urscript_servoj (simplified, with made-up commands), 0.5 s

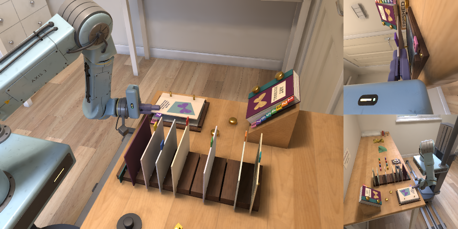R joints -55 64 19 122 104 -134 -53, 378 406 38, 99 16 -2, 0 -10 -99, 2. Torso joints 494. Base. Camera 653 -213 611, -26 70 -66, 95 29 -6
servoj([-0.9590, 1.1148, 0.3377, 2.1229, 1.8065, -2.3314, -0.9261])
rq_move(249)
set_torso([0.494])
set_base([0.000, 0.000, 0.0000])

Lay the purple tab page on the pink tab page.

servoj([-0.9574, 1.1242, 0.3365, 2.1178, 1.8024, -2.3314, -0.9468])
rq_move(207)
